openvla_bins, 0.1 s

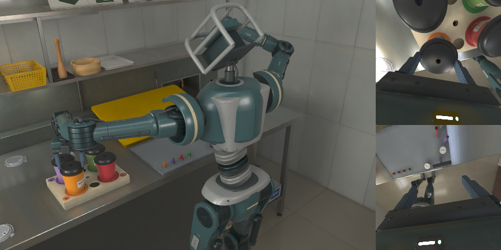R 192 -303 1718, 2 90 43, 79 -28 55, 110. L -482 164 1395, 1 90 43, 99 -8 12, 82. Base. Camera 902, -2 -90 -43

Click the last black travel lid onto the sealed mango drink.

128 128 128 128 128 128 255 128 131 129 128 128 128 179 128 128 128
